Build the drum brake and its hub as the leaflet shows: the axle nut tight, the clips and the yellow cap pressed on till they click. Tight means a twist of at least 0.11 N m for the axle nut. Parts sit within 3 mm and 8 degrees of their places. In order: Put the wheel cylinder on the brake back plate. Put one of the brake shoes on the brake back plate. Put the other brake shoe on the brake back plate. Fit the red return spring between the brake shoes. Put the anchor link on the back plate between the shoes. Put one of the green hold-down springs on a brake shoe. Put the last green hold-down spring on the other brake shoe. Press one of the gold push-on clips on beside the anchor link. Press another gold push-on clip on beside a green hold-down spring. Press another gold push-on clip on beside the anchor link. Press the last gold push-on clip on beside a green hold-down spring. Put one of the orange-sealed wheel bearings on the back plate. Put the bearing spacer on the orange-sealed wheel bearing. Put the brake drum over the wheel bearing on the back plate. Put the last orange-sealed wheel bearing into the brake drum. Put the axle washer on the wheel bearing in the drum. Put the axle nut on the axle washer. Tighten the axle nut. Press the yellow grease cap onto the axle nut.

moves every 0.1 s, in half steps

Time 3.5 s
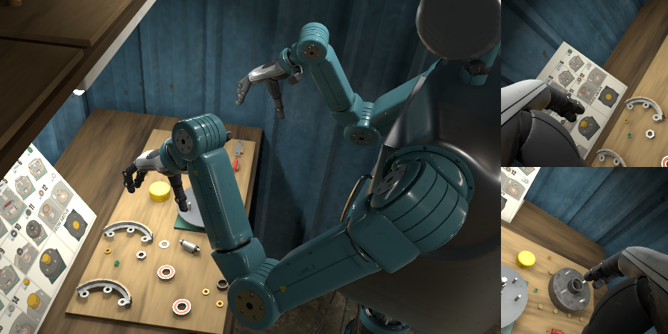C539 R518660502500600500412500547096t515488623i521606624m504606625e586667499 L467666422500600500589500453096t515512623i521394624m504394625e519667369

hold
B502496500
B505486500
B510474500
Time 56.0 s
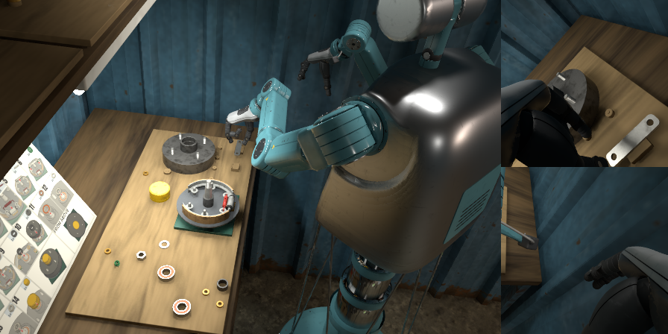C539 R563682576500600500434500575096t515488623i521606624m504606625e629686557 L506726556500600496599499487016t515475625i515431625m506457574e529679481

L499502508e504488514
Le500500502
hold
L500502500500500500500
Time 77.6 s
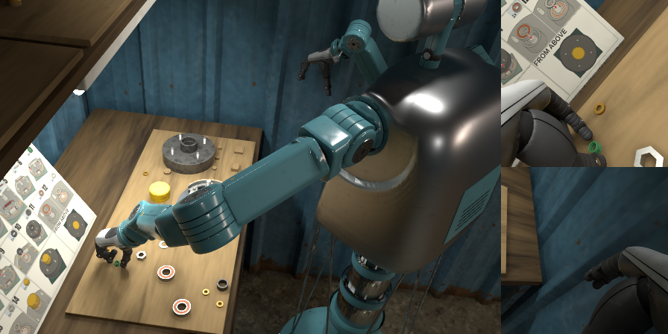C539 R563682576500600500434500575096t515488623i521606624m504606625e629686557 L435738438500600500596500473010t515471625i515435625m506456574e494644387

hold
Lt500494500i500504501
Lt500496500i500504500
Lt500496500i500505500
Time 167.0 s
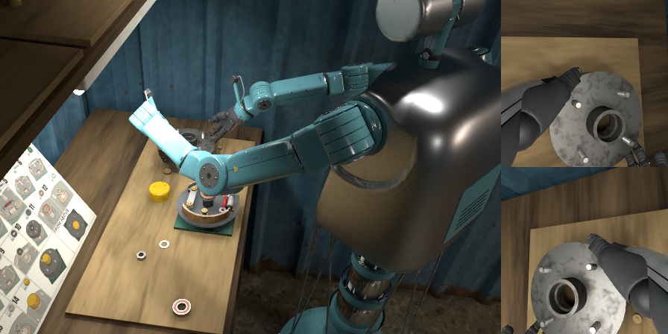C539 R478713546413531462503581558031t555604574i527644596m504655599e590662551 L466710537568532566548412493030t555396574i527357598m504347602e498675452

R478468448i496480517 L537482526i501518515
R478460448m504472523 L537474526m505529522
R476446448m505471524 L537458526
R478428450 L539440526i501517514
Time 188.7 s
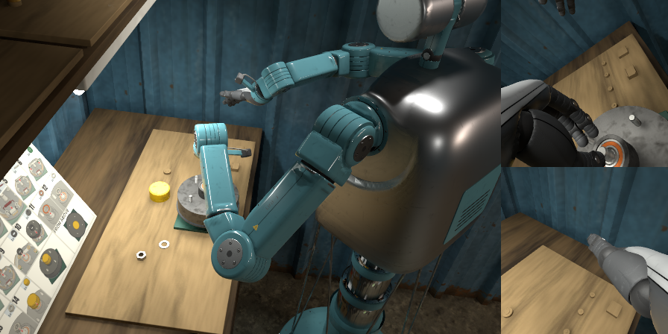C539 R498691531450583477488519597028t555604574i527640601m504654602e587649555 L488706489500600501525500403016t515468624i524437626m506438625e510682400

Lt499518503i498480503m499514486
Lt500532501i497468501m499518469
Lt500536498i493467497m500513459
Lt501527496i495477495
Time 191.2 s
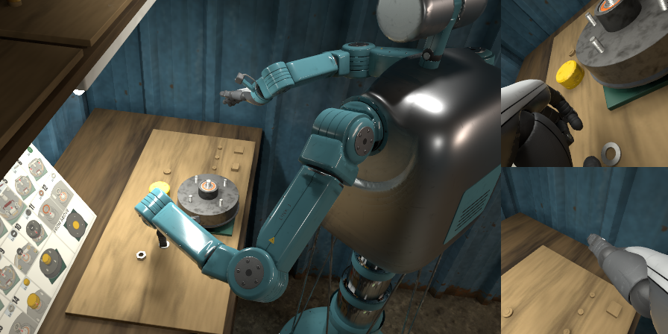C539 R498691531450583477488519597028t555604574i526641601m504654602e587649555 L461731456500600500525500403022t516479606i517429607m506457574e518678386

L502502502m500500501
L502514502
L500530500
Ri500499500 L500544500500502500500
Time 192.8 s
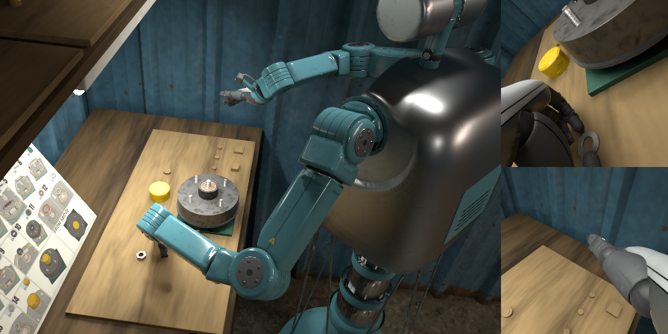C539 R498691531450583477488519597027t555604574i526639602m504654602e587649555 L461743456500600500524500403015t517474606i517432607m506457575e519682390

hold
Lt500498500i500505500
Lt501497500i501505501
Lt500501500i500500501
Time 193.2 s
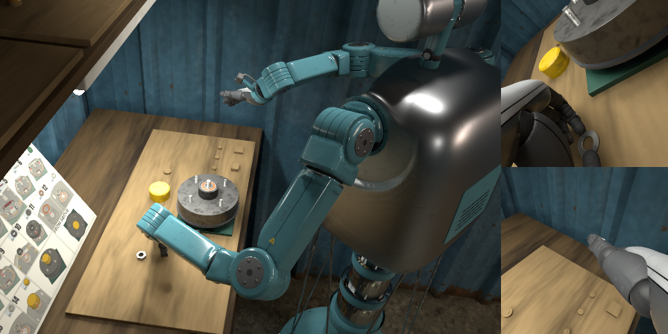C539 R498691531450583477488519597028t555604574i526641600m504654602e587649555 L461743456500600500524500403012t517473607i518436608m506457575e519682390

Ri500499500 Lt500499499i500501499m500500499
Ri500503496 Lt500497498i500503498m500500497
hold
Lt500497499i500504499m500500497
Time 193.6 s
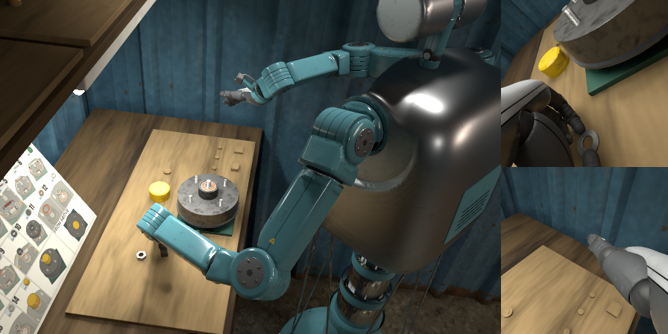C539 R498691531450583477488519597028t555604574i526641601m504654602e587649555 L461743456500600500524500403012t517473606i518435607m506457572e519682389

Lm500500497
Ri500499500 Lm500500497
Ri501503497 L500498500m500500497
L500480500
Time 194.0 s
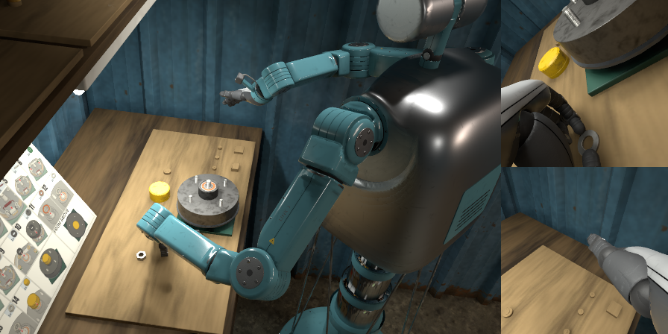C539 R498691531450583477488519597028t555604574i526641601m504654602e587649555 L461742456500600500524500403012t517473607i517435608m506457568e519682389

L502454504m500500497
Ri500500499 L512422517
Ri500500499 L526402533
Ri500500499 L544406555i501505498m500499498
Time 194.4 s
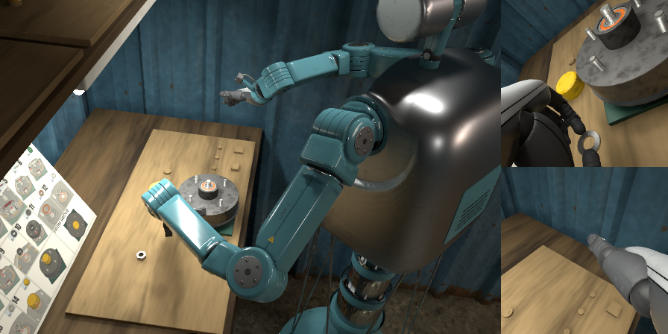C539 R498691531450583477488519597028t555604574i527640601m504654602e587649555 L465725461500600500524500403012t517473607i517435608m506457565e518677386

Ri500503496 L561422574
L568436585e483512528
L570444589e479520543
L568450585e478522551
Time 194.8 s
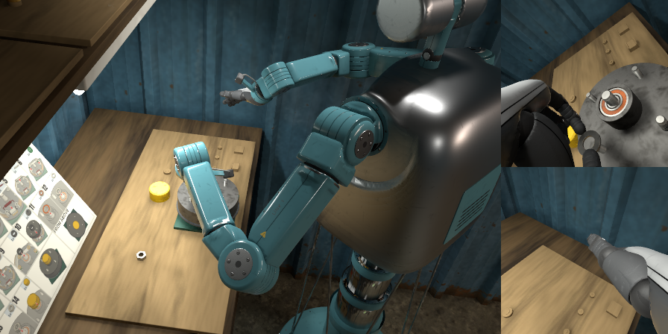C539 R498691531450583477488519597028t555604574i526640601m504654602e587649555 L480712479500600499524499403012t517473607i518435608m506456564e514679391

L561460574
L542488552
L521514526
L507518509
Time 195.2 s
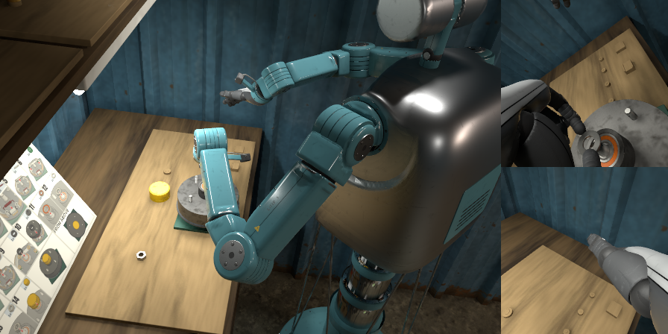C539 R498691531450583477488519597028t555604574i526640601m504654602e587649555 L487710488500600499524499403012t517473607i518435608m506456564e512683399

L502508502
hold
L500500500
hold
L500504500
L498506500
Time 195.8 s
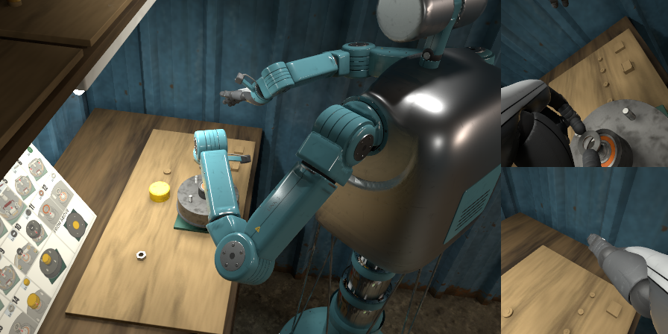C539 R498691531450583477488519597028t555604574i526640601m504654602e587649555 L488711488500600500524500403012t517473607i518435608m506456564e512683399

L498508500
L498508500
L500508500
L500506500
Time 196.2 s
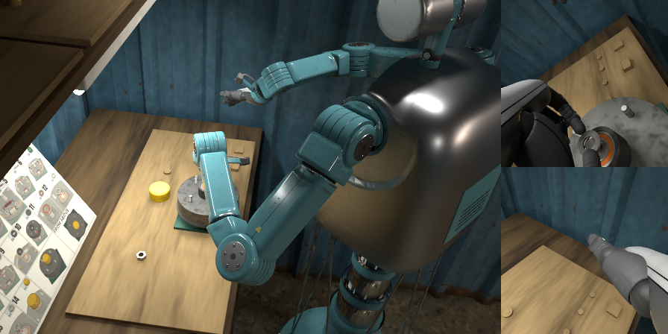C539 R498691531450583477488519597028t555604574i526640601m504654602e587649555 L487713488500600500524500403012t517473607i518435608m506456564e513683399

L500508500
L500508500
L500500500
hold
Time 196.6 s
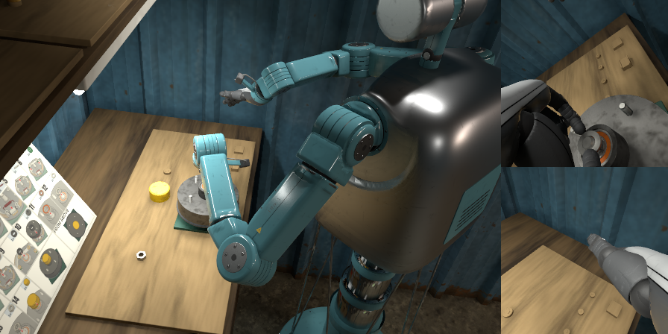C539 R498691531450583477488519597028t555604574i526641601m504654602e587649555 L487714488500600500524500403012t517473607i518435608m506456564e513684399

hold
hold
hold
hold
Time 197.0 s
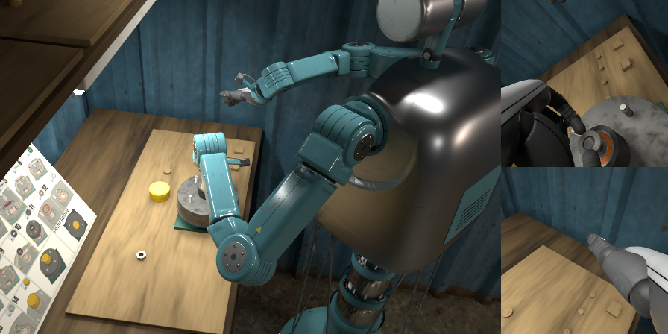C539 R498691531450583477488519597028t555604574i526641601m504654602e587649555 L487713488500600500524500403012t517473607i518435608m506456564e513684399

L500494500
L500488500
hold
Ri500499500
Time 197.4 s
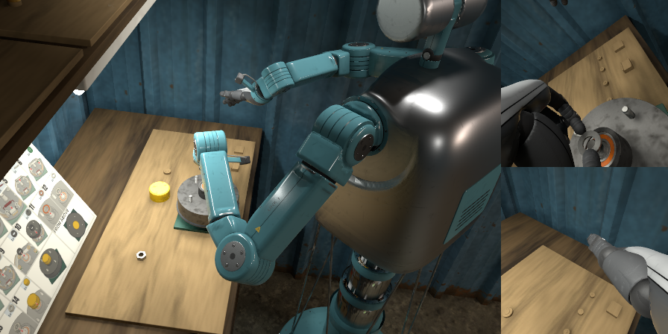C539 R498691531450583477488519597028t555604574i526640601m504654602e587649555 L487712488500600500524500403012t517473607i518435608m506456564e512683399

Ri500503496
hold
hold
hold
L498500500
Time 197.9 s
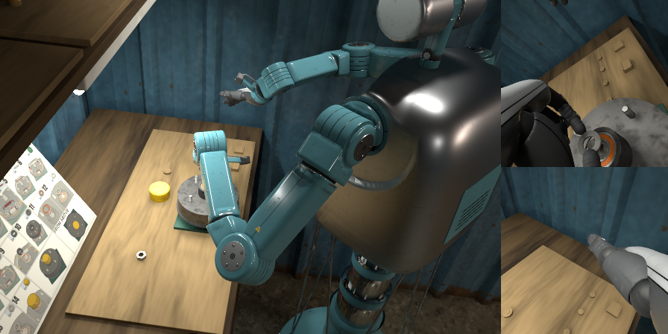C539 R498691531450583477488519597028t555604574i526641601m504654602e587649555 L487712488500600500524500403012t517473607i518435608m506456564e512683399

Ri500499500 L498502500500500498500
Ri501503496 L498504500
L498506500
L500506500
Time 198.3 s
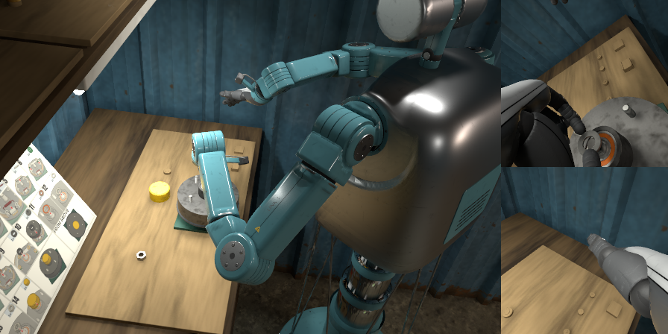C539 R498691531450583477488519597028t555604574i526640601m504654602e587649555 L487712488501600500524499403012t517473607i518435608m506456564e512683399

L500508500
Ri500499500 L500510500
Ri500503496 L500510500
L500500500
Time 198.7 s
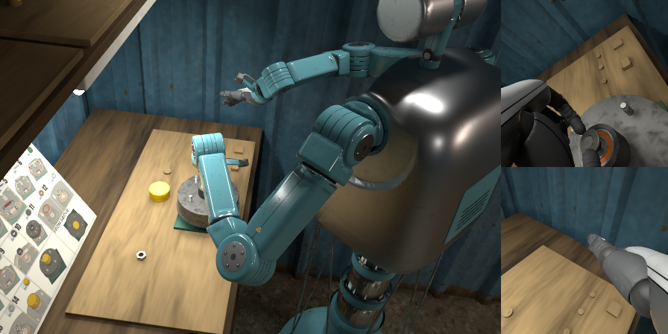C539 R498691531450583477488519597027t555604574i526639602m504654602e587649555 L487714488501600500524499403012t517473607i518435608m506456564e513684399

hold
hold
hold
Ri500499500
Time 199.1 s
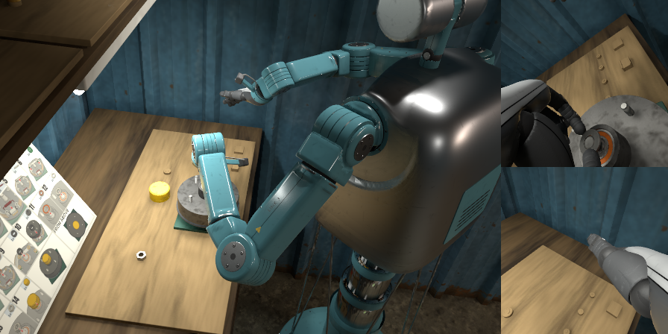C539 R498691531450583477488519597028t555604574i526641600m504654602e587649555 L487713488501600500524499403012t517473607i518436608m506456564e513683399

Ri500503496
L500496500
L500492500
L500488500
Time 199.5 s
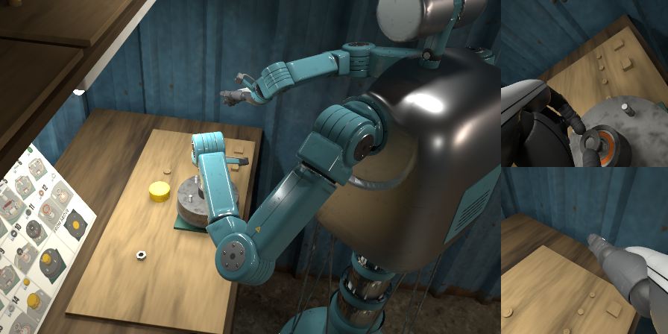C539 R498691531450583477488519597028t555604574i526641600m504654602e587649555 L487713488501600500524499403012t517473607i518436608m506456564e512683399

Ri500499500
Ri501503497
hold
hold
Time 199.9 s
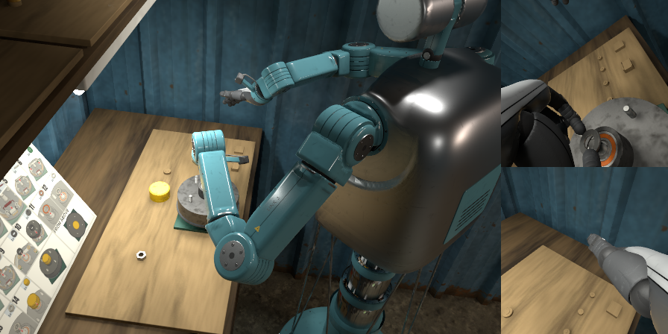C539 R498691531450583477488519597029t555604574i527642600m504654602e587649555 L487712488501600500524499403012t517473607i518436608m506456564e512683399

Ri500500499
Ri500500499
Ri500500499
Ri500503496 L500502500
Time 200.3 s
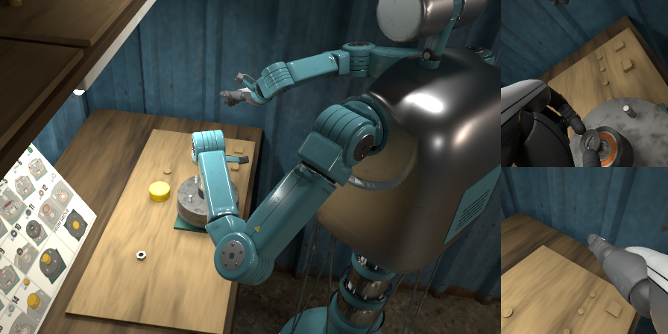C539 R498691531450583477488519597028t555604574i527640601m504654602e587649555 L487712488501600500524499403012t517473607i518436608m506456564e512683399

L498506500
L498508500
L500508500
L500508500
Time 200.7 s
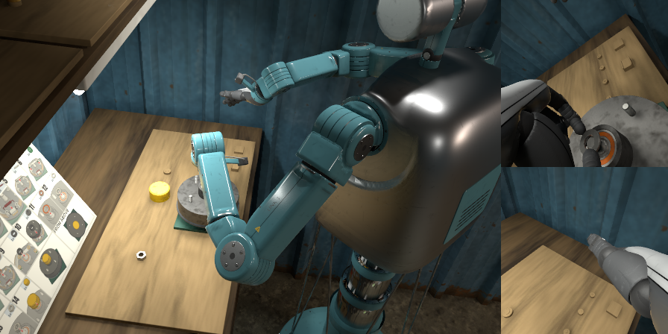C539 R498691531450583477488519597028t555604574i526640601m504654602e587649555 L487713488501600500524499403012t517473607i518436608m506456564e512683399

L500508500
L500510500
L500510500t499498499i501503499m500500501
L500510500t499499499m500500502
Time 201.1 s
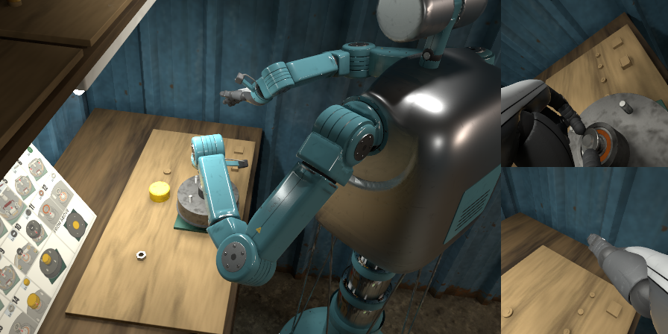C539 R498691531450583477488519597028t555604574i526640601m504654602e587649555 L487715488501600500524499403012t517473607i518436608m506456564e513684399

L500510500i500503499m500500503
L500510502
L500508500
hold
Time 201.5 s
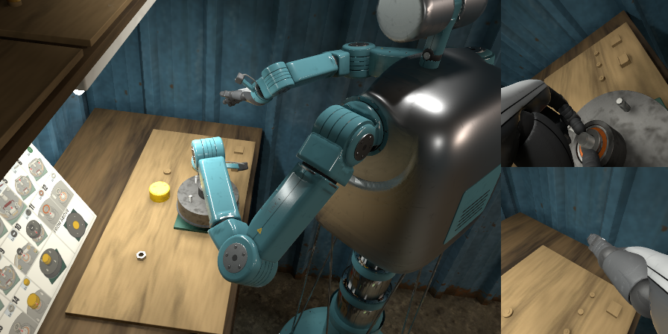C539 R498691531450583477488519597028t555604574i526640601m504654602e587649555 L487717488501600500524500403012t517473607i518436608m506456567e514684399

hold
L500502500i500502499m500501501
Li500501500m500500501
Lt500501500i500499500m500499500
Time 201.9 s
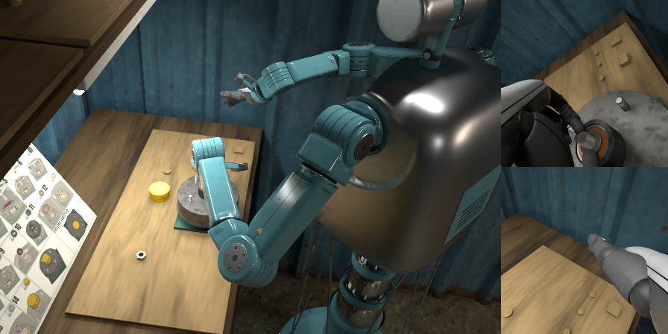C539 R498691531450583477488519597028t555604574i526640601m504654602e587649555 L487717488501600500524500403012t517473607i518436608m506456568e514684399

Lm500499499
Lt500502500i500498500
Lt500503500i500497500
Li500497500
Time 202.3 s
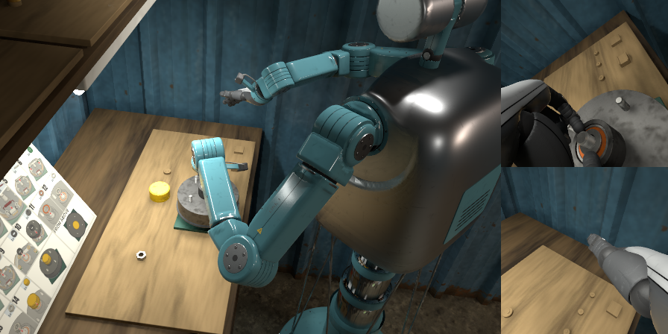C539 R498691531450583477488519597028t555604574i526641601m504654602e587649555 L487717488501600500524499403016t517475607i518434607m506455567e514684399

Li499497500
hold
L500490500
L500476500
L500466500t500499500i500499500m500501503
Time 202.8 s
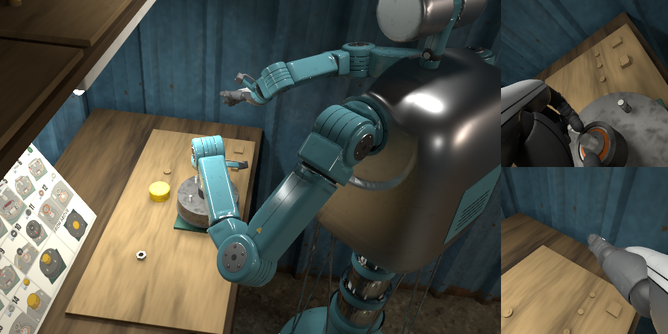C539 R498691531450583477488519597028t555604574i526641601m504654602e587649555 L487715488501600500524499403018t517476607i517431607m506455567e513683399

L500464500m500501505
L498474500m500501505
Lm500500504
Ri500499500
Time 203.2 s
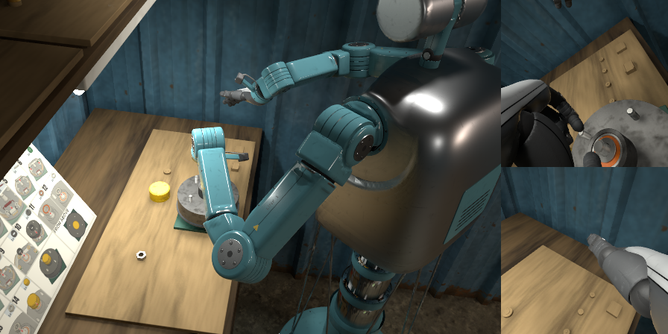C539 R498691531450583477488519597028t555604574i526641601m504654602e587649555 L487709488501600500524500403017t517476607i517430608m506456573e511682399

Ri500503496 Li500501500
Lm500500501
Lt500501502i499498504
Lt501508510i498489512
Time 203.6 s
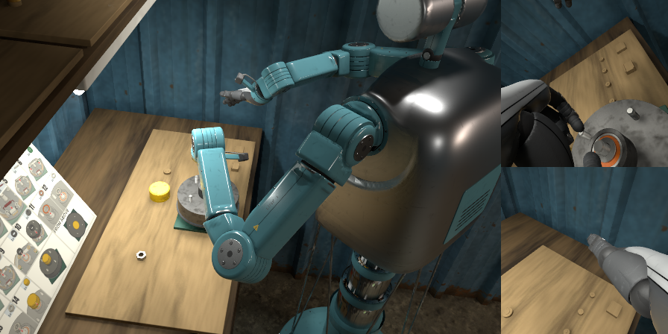C539 R498691531450583477488519597028t555604574i526641601m504654602e587649555 L487709488501600500524499403017t517476607i517430609m506456574e511682399

Lt501520517i498476517
Lt501529514i499470511
Ri500499500 Lt500527506i501480504
Ri501503496 Lt498516500i501489498
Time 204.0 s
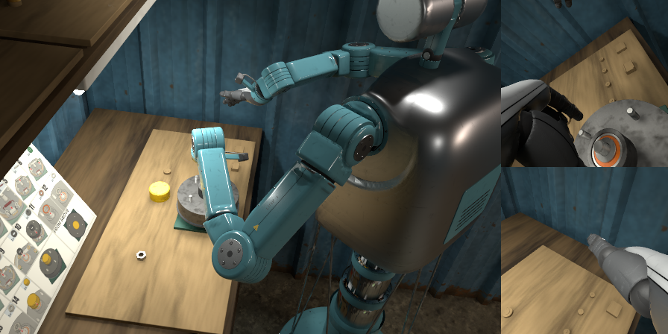C539 R498691531450583477488519597028t555604574i526640601m504654602e587649555 L487709488501600500524499403062t518505625i515398625m506456574e511682399

Lt497508498
hold
hold
Ri500499500
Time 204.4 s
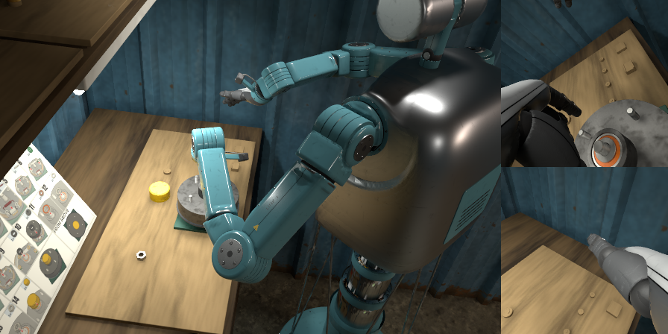C539 R498691531450583477488519597028t555604574i527641600m504654602e587649555 L487709488501600500524499403072t515512623i515394623m506456574e511682399

Ri500503496
L500498500t500493502i500506502
L498488496t500487502i500514502
L493476491502502500500t500484501i500517501
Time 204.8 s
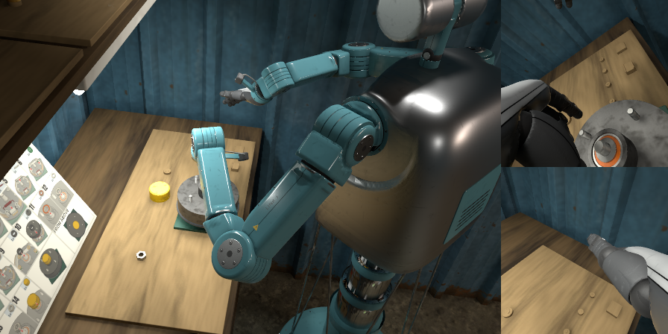C539 R498691531450583477488519597028t555604574i526641601m504654602e587649555 L486708488501600500524499403063t515506624i515401625m506456574e510682399

L475486473502508500500t500488500i500513500
Ri500499500 L456504449500512500500t500491500i500511500e502476462
Ri500503496 L440522430500516500500t500489500i500513500e507474457
L431530421500518500500t500487500i500512500e507474459
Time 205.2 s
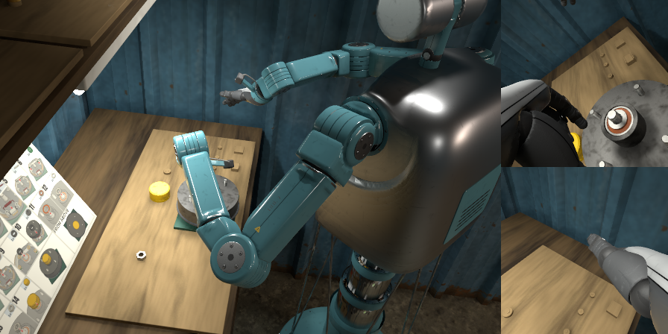C539 R498691531450583477488519597027t555604574i526639602m504654602e587649555 L478709478501600500516500401039t515491625i515419625m506456574e510677392

L428532417500518500500t500490500i500511500e504476467
L428532417500518500500t500491500i500505500
Ri500499500 L428534417500518502500t500499500i500501500
Ri501503497 L428534417498520502500t501492498i501511498m500500499
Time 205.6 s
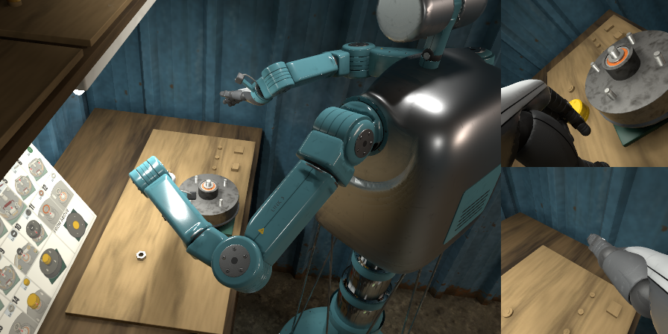C539 R498691531450583477488519597028t555604574i526640601m504654602e587649555 L462715461501600501503501400023t515480625i515428625m506456574e510672387

L431536421498518502500t500498500i500502500m500501500
L435538427498516502500t500494499i500505499m500500499
Ri500500499 L456540449498512502500t501484496i502514496m500500497
Ri500500499 L479538474t499501500i499498500m500500501
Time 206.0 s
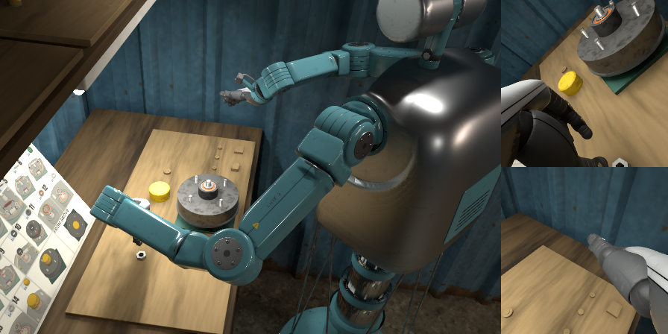C539 R498691531450583477488519597029t555604574i527642599m504654602e587649555 L449723446501600501491501400010t516472623i516437624m506457573e506670390

Ri500500499 L493526493498502500500t499504501m500500502
Ri500503496 Lt499508502
L500502500
hold
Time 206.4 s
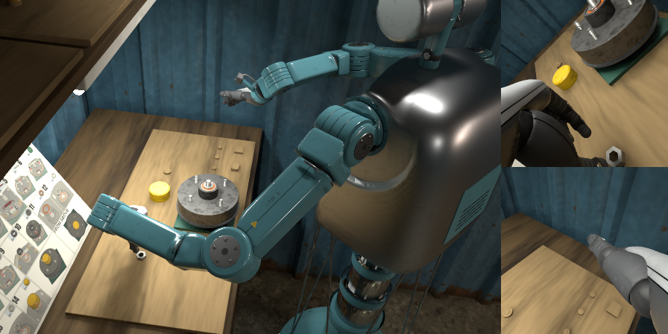C539 R498691531450583477488519597028t555604574i526640601m504654602e587649555 L449727445501600500490500401017t515476624i515431625m506457574e506671391

hold
L502510500
L502524500
L502540500500502502500
L502550498
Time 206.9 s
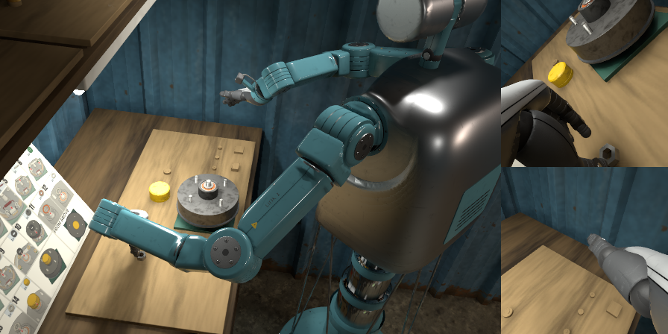C539 R498691531450583477488519597028t555604574i526640601m504654602e587649555 L449732445500600500489500401017t515476624i515431625m506457574e506673392

L500540500
L500524500
L500510500
L500504500
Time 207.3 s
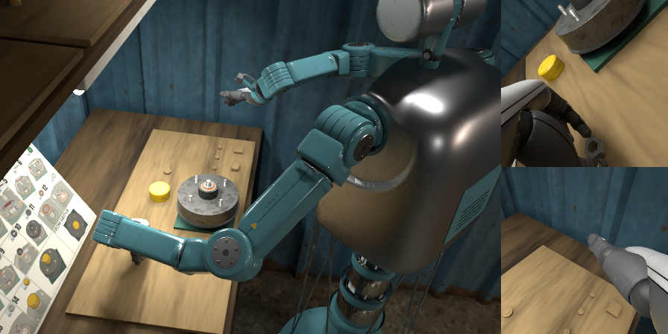C539 R498691531450583477488519597028t555604574i526640601m504654602e587649555 L449738445500600500489500401017t515476624i515431625m506457574e507675395

hold
hold
Lt500495500i500503500
hold
Lt500495500i500503500
